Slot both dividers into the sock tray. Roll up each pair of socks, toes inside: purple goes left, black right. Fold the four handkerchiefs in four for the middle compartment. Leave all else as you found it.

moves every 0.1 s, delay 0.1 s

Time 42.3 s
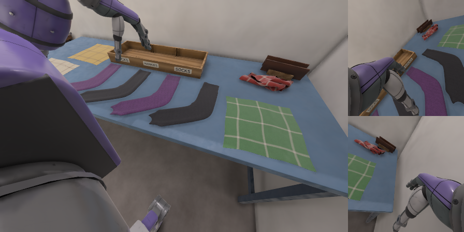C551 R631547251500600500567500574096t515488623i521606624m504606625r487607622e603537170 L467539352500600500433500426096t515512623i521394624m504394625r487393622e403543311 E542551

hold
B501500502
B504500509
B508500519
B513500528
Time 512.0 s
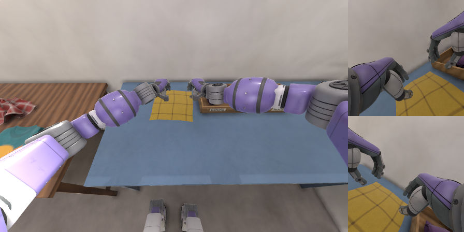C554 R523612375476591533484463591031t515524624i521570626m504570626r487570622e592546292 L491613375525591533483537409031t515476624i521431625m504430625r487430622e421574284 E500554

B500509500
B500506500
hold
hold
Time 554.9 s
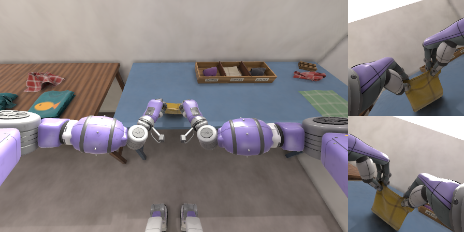C554 R509608344472576559488437576000t514540626i520552626m503550626r487547621e595561282 L488608345529576558486563424000t516458623i521445625m504446624r488449622e403557284 E500554

R500470508492499499500e506474510 L500469509492500502500e494473508
R500469508493500499500 L500469508493500502500e496473507
R500470508493500498500 L500470508493500501500e497474506
R500470508493500498500 L500471508493501501500e497473506
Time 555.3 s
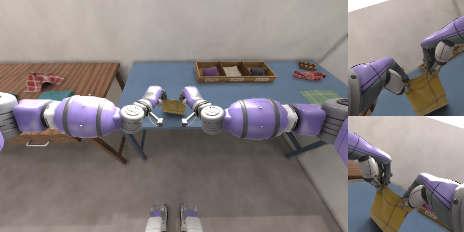C554 R509595348474583550486446583000t514540626i520552626m503550626r487547621e597549286 L488595348527583549485554417000t516458623i521445625m504446624r488449622e401545287 E500554

R500470508493499498500 L500470508493501502500
R500470508493499499500 L500470508493500502500
R500471508494500499500 L500471508493500501500
R500475507494500499500 L500475507494500501500
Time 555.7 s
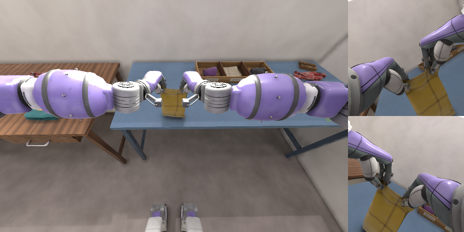C554 R509582351475588541484455588000t514540626i520552626m503550626r487547621e597539289 L488582351525588540483545412000t516458623i521445625m504446624r488449622e400534289 E500554

R500480505495500499500 L500480506496500501500e502479503
R500486503497500499500 L500486504497500501500
R500493502 L500492502
R501498501 L500498500
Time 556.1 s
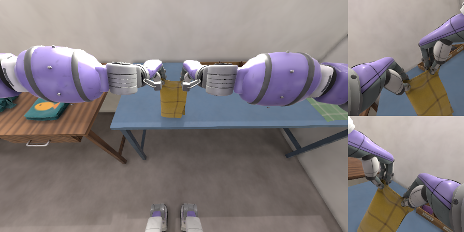C554 R509576352476590537484459590000t515540626i520552626m503550626r487547621e597534290 L488576353524590536482540410000t516458623i521445625m504446624r488449622e401528290 E500554

hold
hold
R500500500
hold
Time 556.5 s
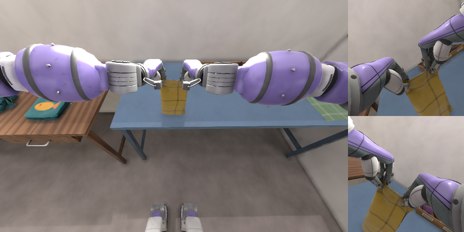C554 R509576352476590537484459590000t515540626i520552626m503550626r487547621e597533290 L488576353524590536482540410000t516458623i521445625m504446624r488449622e401527290 E500554

hold
hold
R500496500 L500496500
R500490500 L500491500
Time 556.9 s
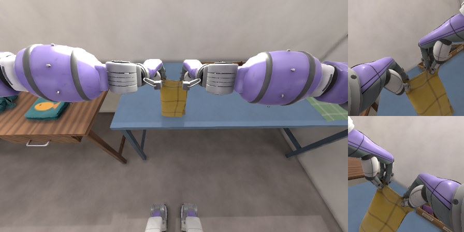C554 R509576352476590537484459590000t515540626i520552626m503550626r487547621e597534290 L488576353524590536482540410000t516458623i521445625m504446624r488449622e401527290 E500554

R500485500e500487501 L500485499
R500482499 L500482499
R500480499 L499480500
R500481500499500499500 L499482499
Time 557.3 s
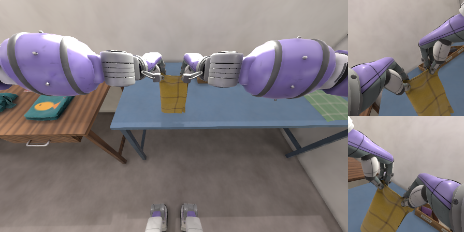C554 R509568352476590537484459590000t515540626i520552626m503550626r487547621e597528290 L488568352524590536482541410000t516458623i521445625m504446624r488449622e400523289 E500554

R500485500 L500485499
R500491500 L500491500
R500496500 L500495501
hold
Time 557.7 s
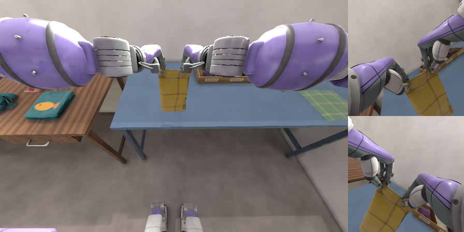C554 R509563352477590536484460590000t515540626i520552626m503550626r487547621e597525290 L488563352524590536482540410000t516458623i521445625m504446624r488449622e400521289 E500554

hold
hold
hold
B501498500
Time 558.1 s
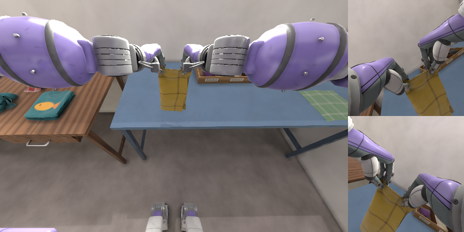C554 R509563352477590536484460590000t515540626i520552626m503550626r487547621e597525290 L488563352524590536482540410000t516458623i521445625m504446624r488449622e400521289 E500554

B503495500
R501500500 B506492500
B508489500
B509487500
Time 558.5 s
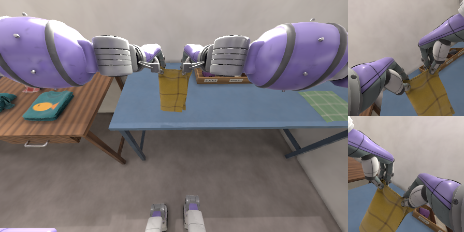C554 R509563352477590536484460590000t515540625i520552626m503549626r487547621e597525290 L488563352524590536482541410000t516458623i521445625m504446624r488449622e399521289 E500554

B510485500
B512482500
L500500500 B514479500
B516477500
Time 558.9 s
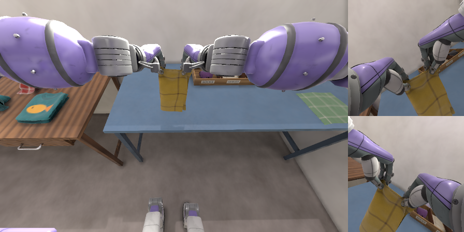C554 R509563352477590536484460590000t515540625i520552626m503549626r487547621e598525290 L488563352524590536482541410000t516458623i521445625m504446624r488449622e400521289 E500554

B518475500
B519473500
B520471500
B521469500
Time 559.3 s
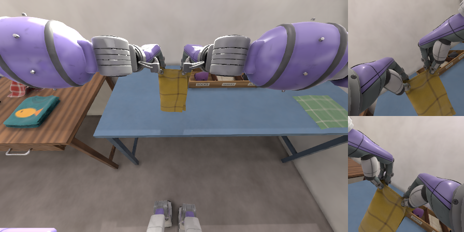C554 R509563352477590536484460590000t515540625i520552626m503549626r487547621e597525290 L488563352524590536482541410000t516458623i521445625m504446624r488449622e400521289 E500554

B521467500
B523466500
B524465500
B525463500
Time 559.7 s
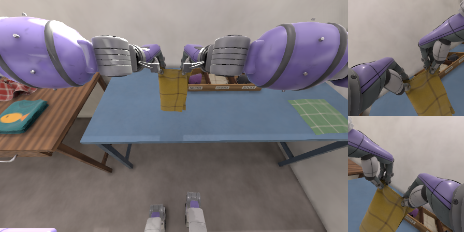C554 R509563352477590536484460590000t515540625i520552626m503549626r487547621e597525290 L488563352524590536482541410000t516458623i521445625m504446624r488449622e400521289 E500554

B526462500
B526462500
B526462500
B527461500
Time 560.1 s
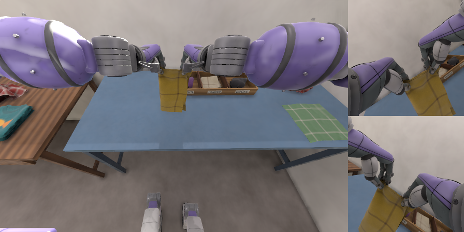C554 R509563352477590536484460590000t515540625i520552626m503549626r487547621e597525290 L488563352524590536482540410000t516458623i521445625m504446624r488449622e400521289 E500554

B527460500
B527460500
B527460500
B526462500
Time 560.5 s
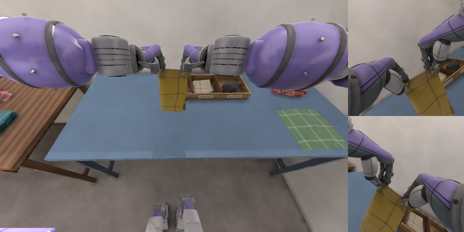C554 R509563352477590536484460590000t515540625i520552626m503549626r487547621e595525288 L488563352524590536482540410000t516458623i521445625m504446624r488449622e397521287 E500554

B526463500
B525463500
B524464500
B524464500
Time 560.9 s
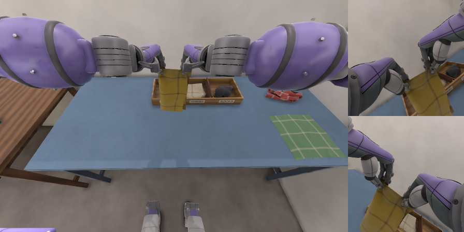C554 R509563352477590536484460590000t515540625i520552626m503549626r487547621e597525290 L488563352524590536482540410000t516458623i521445625m504446624r488449622e400521289 E500554

B523467500
B522468501
B520470500
B519472500
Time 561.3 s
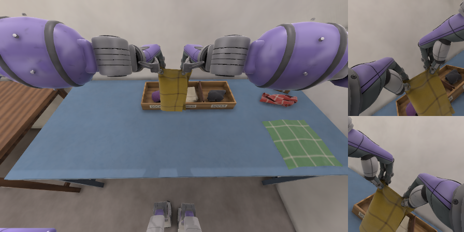C554 R509563352477590536484460590000t515540625i520552626m503549626r487547621e595525288 L488563352524590536482540410000t516458623i521445625m504446624r488449622e398521288 E500554

B518474500
B517476500
B515478500
B513480500
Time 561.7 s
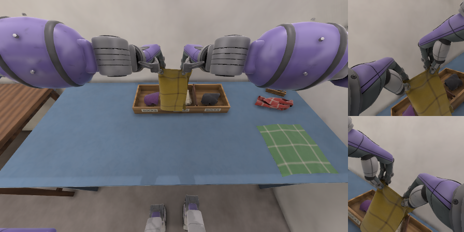C554 R509563352477590536484460590000t515540625i520552626m503549626r487547621e596525289 L488563352524590536482540410000t516458623i521445625m504446624r488449622e398521288 E500554

B511483500
B510486500
B508488500
B506491500
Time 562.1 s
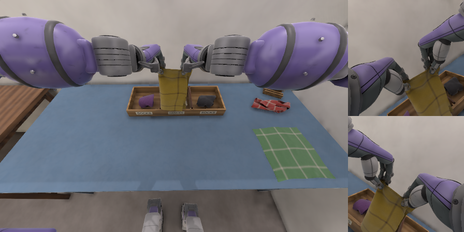C554 R509563352477590536484460590000t515540625i520552626m503549626r487547621e597525290 L488563352524590536482540410000t516458623i521445625m504446624r488449622e400521289 E500554

B505494500
B503497500
hold
hold
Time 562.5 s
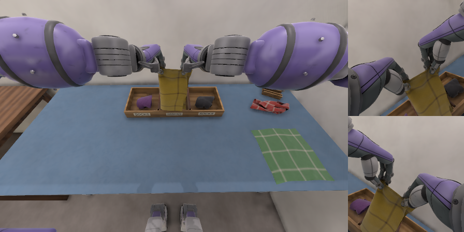C554 R509563352477590536484460590000t515540625i520552626m503549626r487547621e597525290 L488563352524590536482540410000t516458623i521445625m504446624r488449622e400521289 E500554

hold
hold
hold
hold
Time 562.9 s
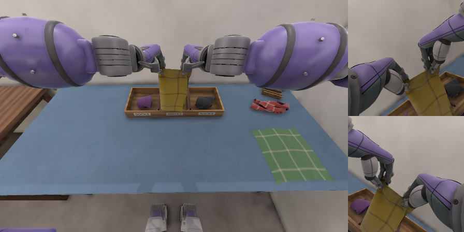C554 R509563352477590536484460590000t515540625i520552626m503549626r487547621e597525290 L488563352524590536482540410000t516458623i521445625m504446624r488449622e400521289 E500554

hold
hold
R501500506 L501500506
R501500512 L501500512
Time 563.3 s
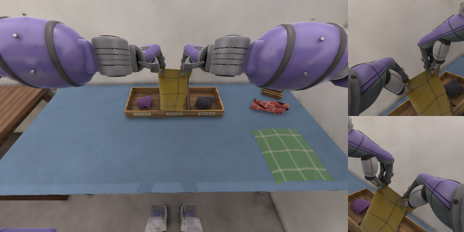C554 R509563353477590536484460590000t515540625i520552626m503549626r487547621e597525290 L488563353524590536482541410000t516458623i521445625m504446624r488449622e400521289 E500554

R502500518 L501500518
R502500522 L502500522
R503502524501500501500 L502502524
R502506522 L502505523
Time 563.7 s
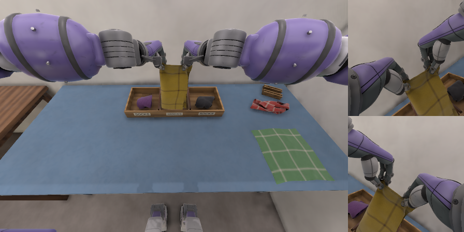C554 R510563362476590536484459590000t515540625i520552626m503549626r487547621e595526292 L488563362524590536482540410000t516458623i521445625m504446624r488449622e404521292 E500554

R502512519e494504504 L502512518e508504507
R502517515 L501517514
R501519512501500500500 L500520512501500500500
R500521512 L500521512502500500500
